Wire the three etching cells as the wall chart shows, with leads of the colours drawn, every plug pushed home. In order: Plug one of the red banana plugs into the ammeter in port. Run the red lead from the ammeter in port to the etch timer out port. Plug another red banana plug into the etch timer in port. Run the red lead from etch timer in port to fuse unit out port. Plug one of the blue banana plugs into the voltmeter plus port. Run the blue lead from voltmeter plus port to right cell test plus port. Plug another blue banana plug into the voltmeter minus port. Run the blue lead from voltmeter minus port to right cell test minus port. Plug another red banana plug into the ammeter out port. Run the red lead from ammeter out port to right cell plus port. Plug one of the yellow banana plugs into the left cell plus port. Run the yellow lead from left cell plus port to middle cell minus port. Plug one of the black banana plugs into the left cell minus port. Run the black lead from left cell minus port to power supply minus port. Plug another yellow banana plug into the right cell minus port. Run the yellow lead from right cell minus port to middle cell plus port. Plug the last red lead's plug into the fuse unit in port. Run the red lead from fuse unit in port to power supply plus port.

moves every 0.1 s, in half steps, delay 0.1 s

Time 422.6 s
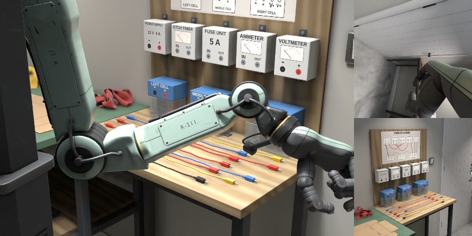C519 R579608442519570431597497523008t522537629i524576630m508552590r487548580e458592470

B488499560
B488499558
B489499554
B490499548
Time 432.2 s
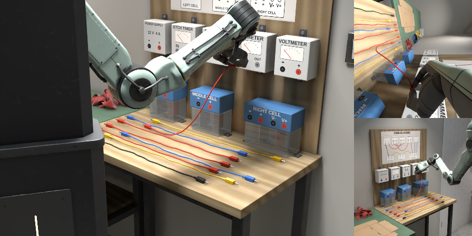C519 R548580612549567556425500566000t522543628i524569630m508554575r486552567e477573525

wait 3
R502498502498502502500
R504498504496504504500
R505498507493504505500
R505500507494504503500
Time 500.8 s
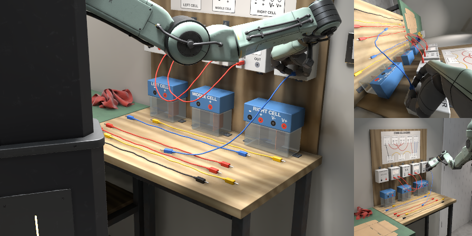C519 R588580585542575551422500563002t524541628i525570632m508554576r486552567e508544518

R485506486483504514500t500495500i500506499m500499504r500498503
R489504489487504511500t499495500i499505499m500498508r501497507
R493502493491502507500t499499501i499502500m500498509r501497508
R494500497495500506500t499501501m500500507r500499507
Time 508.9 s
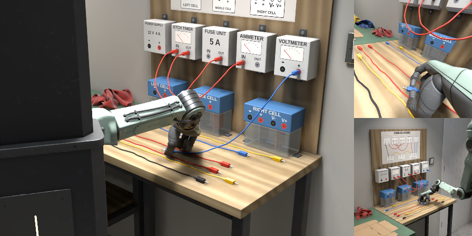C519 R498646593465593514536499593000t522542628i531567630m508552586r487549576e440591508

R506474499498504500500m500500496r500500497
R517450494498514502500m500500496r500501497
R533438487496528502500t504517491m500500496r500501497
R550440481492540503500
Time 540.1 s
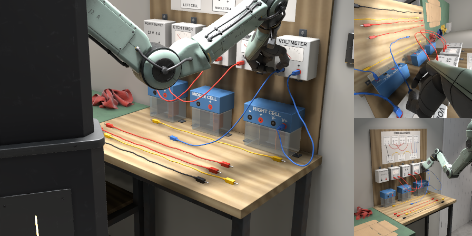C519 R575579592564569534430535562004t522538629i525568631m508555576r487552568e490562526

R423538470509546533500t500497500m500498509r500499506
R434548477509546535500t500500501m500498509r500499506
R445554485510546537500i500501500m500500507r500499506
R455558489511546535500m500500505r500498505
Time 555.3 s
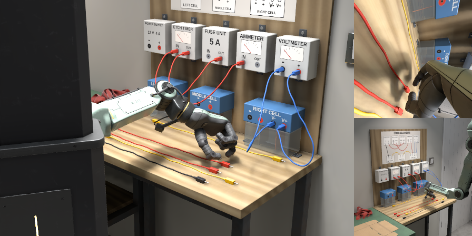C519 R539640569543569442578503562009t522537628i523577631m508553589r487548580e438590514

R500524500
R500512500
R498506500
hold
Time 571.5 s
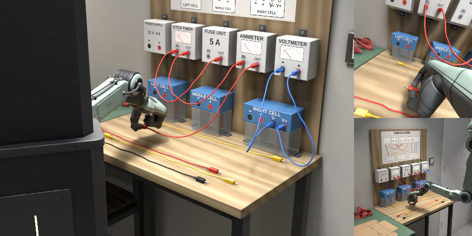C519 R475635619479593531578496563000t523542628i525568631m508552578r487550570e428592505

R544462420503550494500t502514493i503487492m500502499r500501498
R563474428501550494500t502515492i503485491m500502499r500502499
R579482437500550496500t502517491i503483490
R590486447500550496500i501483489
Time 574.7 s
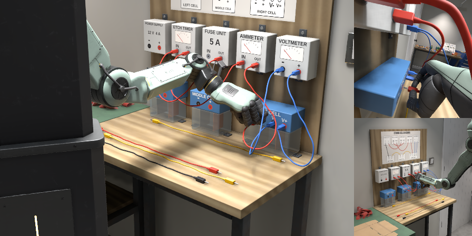C519 R563623593545588514564479426000t522542629i525568632m508554575r487552567e459577539

R506500505
R504498504
R505498507
R505500507
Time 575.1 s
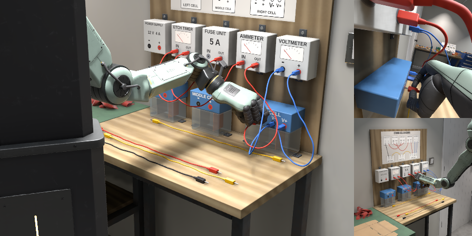C519 R564622594545588514564479426000t522542629i525568632m508554575r487552567e460576540

R505500507t502511495i502488493m500500501r500500501
R503500506t502513494i503487492
Rt502514493i503485491
Rt503516492i503483490
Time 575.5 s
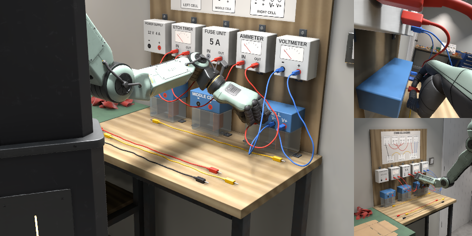C519 R565622595545588514564479426000t522542628i525568632m508554576r487552567e461575541

Rt503517491i501482489
Rt503518490i501481488
Rt503515492i503483490m500500499
hold
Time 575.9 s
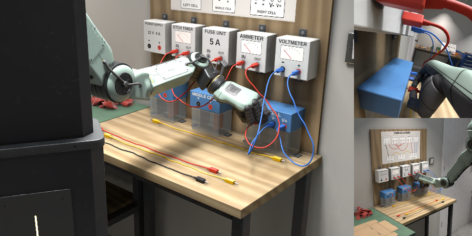C519 R565622595545588514564479426000t521543629i525568632m508554576r487552567e461574541

Rt503517492i502482489
Rt503519490i502481487
hold
Rm500500501
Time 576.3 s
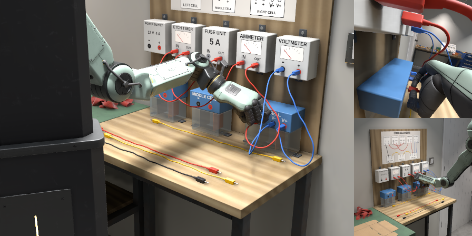C519 R565622595545588514564480426000t521543629i525568632m508554575r487552567e461574541

hold
Rt504518491i504481488
Rt504513493i503485491m500500499r500500499
Rt503510495i502488493
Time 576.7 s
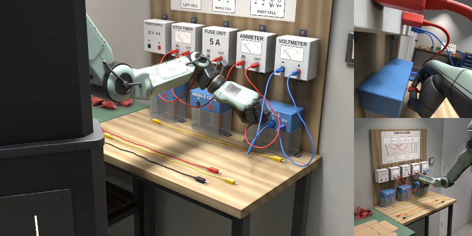C519 R565622595545588514564480426000t521542629i524568632m508554576r487552567e461574541

Rt502509496i502489494
hold
R502500502t503513494i503486492m500500501r500500501
Rt503514493i503485491
R504500504t503517491i503482489
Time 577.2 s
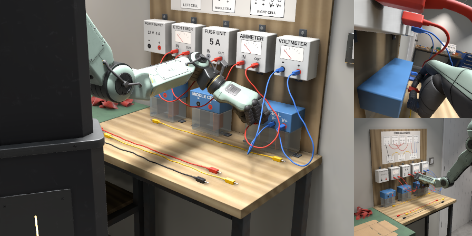C519 R565622595545588514564479426000t521542629i525567632m508554575r487552567e461574541

R505500509t503520490i502480487
R507500511t504522488i502478485
R507500511500498498500t505525485i504475482
R507500511t506527483i505473480
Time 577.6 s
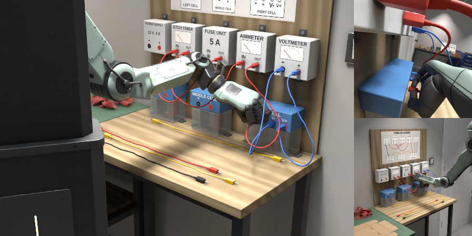C519 R565622595545588514564480426000t520543629i525568632m508554576r487552567e462574542

R509500513t507528482i506472478
R511500515
R511500515502498500500
R511500515
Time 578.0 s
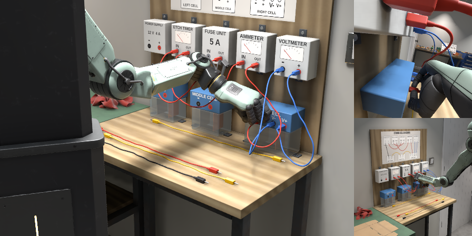C519 R566622596545588515564479426000t519543629i525568632m508554576r487552567e463573543

hold
hold
hold
hold
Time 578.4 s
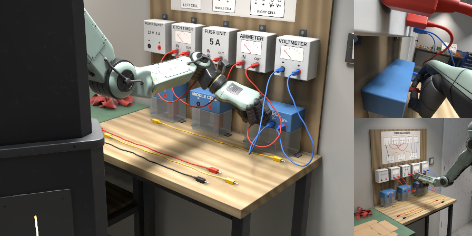C519 R566622596545588515564480426000t518543628i525568632m508554576r487552567e463573543

hold
hold
hold
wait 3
R507500509t508525485i506474481m500499501r500499501
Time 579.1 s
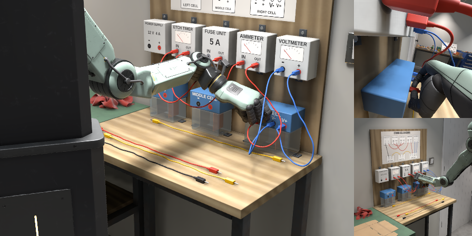C519 R566622596545588515564480426000t518543628i525568632m508554576r487552567e463573543

R504500504500500500500t506512494i503488490m500499506r500498505
R500500502t505496499i500505497m500500507r500499506
R498498500t503490501i498511498m500499510r500497509
R489488491t502489502i496512500m500499509r500498508
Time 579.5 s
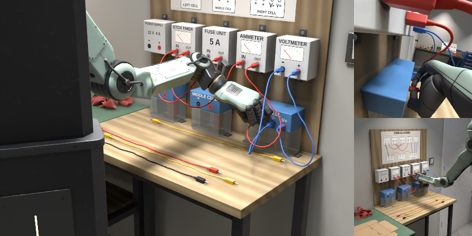C519 R566622597545588516564480426001t521542627i526571630m508553582r487550573e462573542

R474482477
R460480462502498500500t500498500i499502500m500500502
R451484451502496500500i500499500
R445490444502494500500t500501499
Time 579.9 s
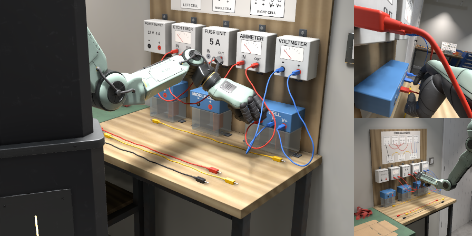C519 R560619591545588517565481427014t522533629i523580631m508552590r487548580e457578537

R445494442502494502500
R445498442502494502500
R447498443502494502500
R446500440502492502500
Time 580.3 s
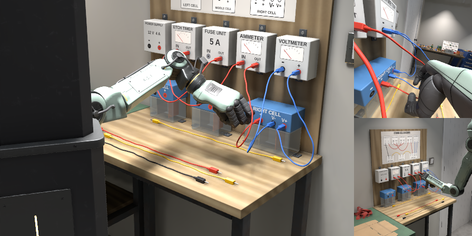C519 R549617580543588520568483429013t522533628i523579631m508552590r487548580e445587522

R445500442500490502500
R441496444500490502500
R435492445500486502500
R422486458494476503500
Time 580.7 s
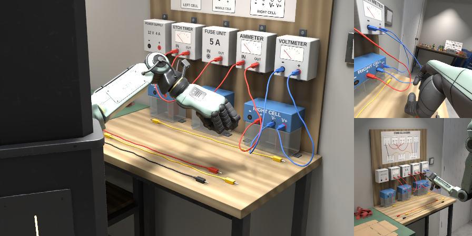C519 R534616566540588525574484435013t522534628i523579631m508552590r487548580e433592507

R406480479489468507500
R398482516489466507500
R398492554489466507500
R402502577489468507500
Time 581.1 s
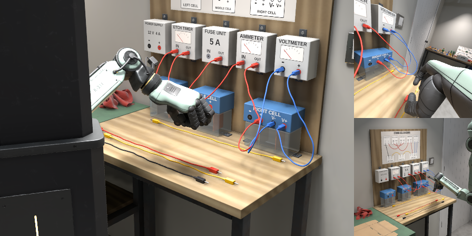C519 R513613564531591527588484455013t522534628i523579631m508552590r487548580e421593493

R405510583491472509500
R407516583491472509500
R407522583493474507500
R407528583493474509500
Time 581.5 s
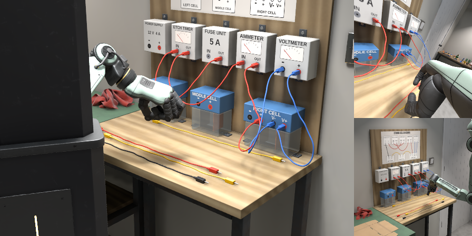C519 R492615582521595525596485477013t522534628i523579631m508552590r487548580e422593493

R409534583493474509500
R414544582491476509500
R416552578491476511500
R424560581491474511500
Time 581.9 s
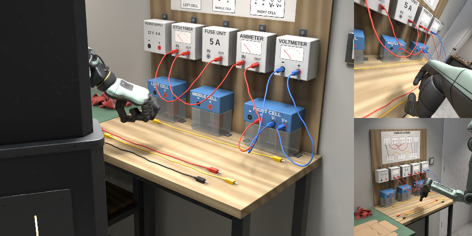C519 R472624599511597521599490495013t522534628i523579631m508552590r487548580e424593500

R439566586489474511500
R481560595487476511500
R526544601485480509500
R561518594487486505500
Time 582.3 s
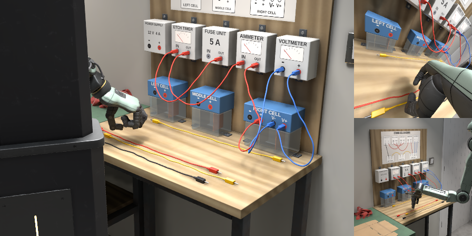C519 R463637617501599513599497514013t522534628i523579631m508552590r487548580e425591514

R578496582492490503500
R582486568494494501500
R577484558496498500500
R569486553496500498500
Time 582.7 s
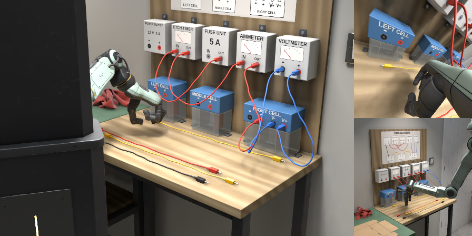C519 R479637634498600505598501521013t522534628i523579631m508552590r487548580e431585534

R563488550496500498500
R554490544
R544494539500500498500
R525502531
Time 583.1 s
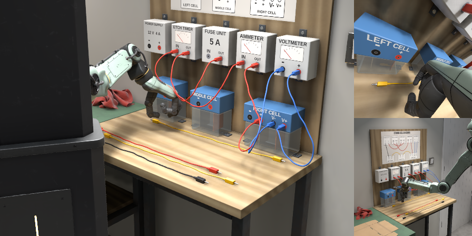C519 R491635644499600502598501521013t522534628i523579631m508552590r487548580e438578548

R512506523500500498500
R503506512
hold
hold
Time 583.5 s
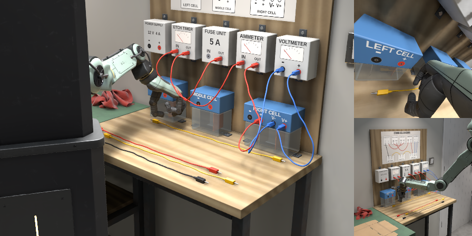C519 R494636648500600502598500521013t522534628i523579631m508552590r487548580e441574554

hold
R508516505
R513534511
R513542513
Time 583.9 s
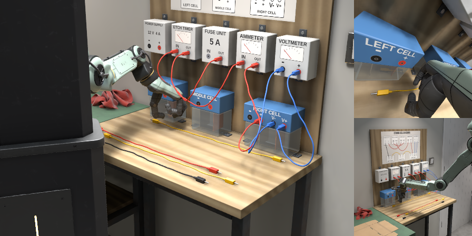C519 R495638649500600502598500521013t522534628i523579631m508552590r487548580e441573554

R507540509
R502530502500500500500
R500520500
R500510500
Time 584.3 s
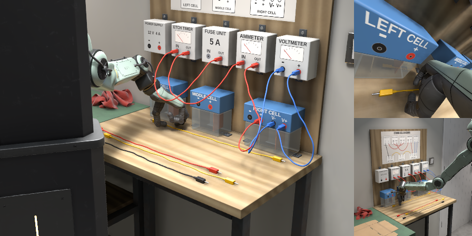C519 R496646650500600502598500521013t522534628i523579631m508552590r487548580e443570558

hold
hold
hold
hold
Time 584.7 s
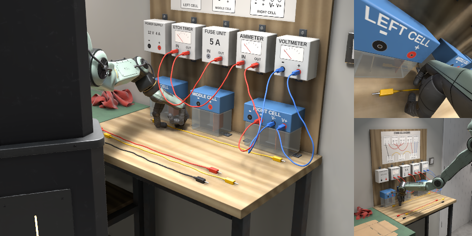C519 R496647650500600502598500521013t522534628i523579630m508552590r487548580e443570558

hold
hold
hold
hold
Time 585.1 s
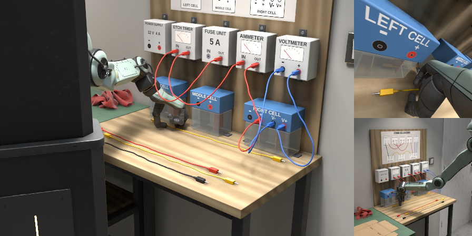C519 R496647650500600502598500521013t522534628i523579630m508552590r487548580e443570558

hold
hold
hold
hold
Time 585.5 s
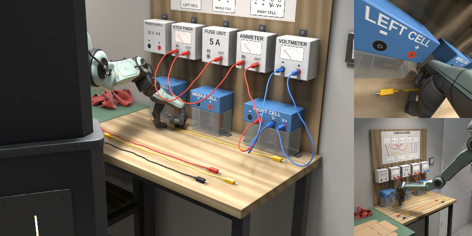C519 R496647650500600502598500521013t522534628i523579630m508552590r487548580e443570558

Ri500500501
hold
hold
Rt500501500i500498500
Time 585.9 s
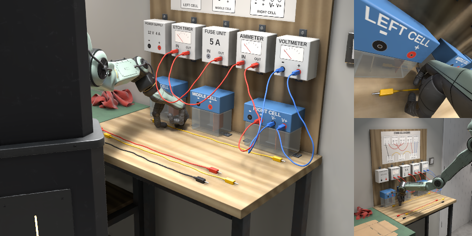C519 R496647650500600502598500521013t522534628i523579631m508552590r487548580e443570558

Rt500504500i500495500
hold
Rt500504500i501495500
Ri501495500
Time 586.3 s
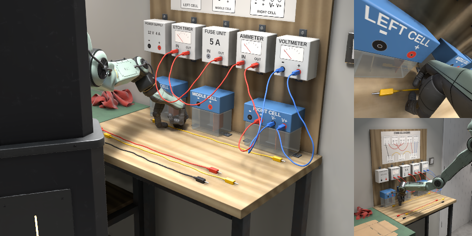C519 R496647650500600502598500521007t522537628i524575630m508552590r487548580e443570558

hold
Rt500502500i500496500
Rt500502500i500496500
Rt500503500i500496501
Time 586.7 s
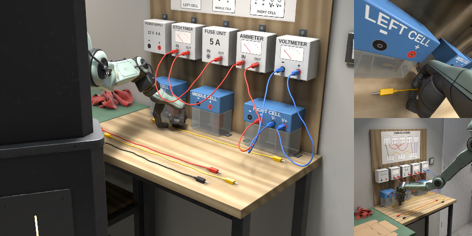C519 R496647650500600502598500521002t522540628i524569630m508552590r487548580e443570558

Rt500504500i501496501
Rt500504500i501496500
Rt500504500i500496500
R498498500t500504500i500496500
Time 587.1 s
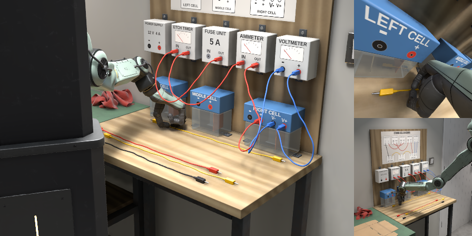C519 R496647650500600502598500521000t522544629i525565631m508552590r487548580e443570558

R496478498t500504500i500496500
R490460495500496500500t500505500i501496499
R477466488500484500500t500505499
R466482481498472500500t499502498i500498498
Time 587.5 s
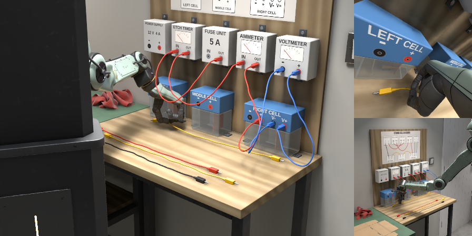C519 R495643650500600502597500522000t523546630i525562632m508552590r487548580e442572556

R462492478500462500500t500508495i501492494m500500498r500500498
R466498481500458500500t502515491i503486490m500499496r500500496
R468508481500456500500t502519488i504482487
R469514485500458502500m500500496r500500496
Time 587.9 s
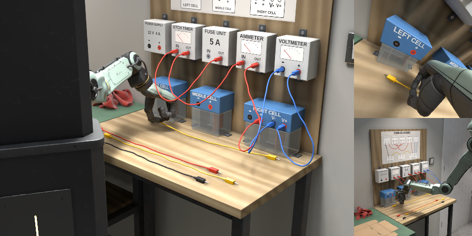C519 R487640645500600501586499551000t523547629i525562631m508552587r487548577e438580544

R475520485500470502500m500500496r500500497
R481520490502482500500m500500496r500500497
R488514495m500500496r500501497
Rm500500496r500501497
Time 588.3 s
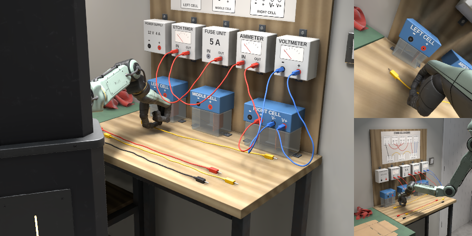C519 R482644642499600501574499567000t523547629i525562631m508552582r487548573e436584536

R500502500m500500496r500501497
Rm500501497r500501497
hold
Rm500502499r500501498
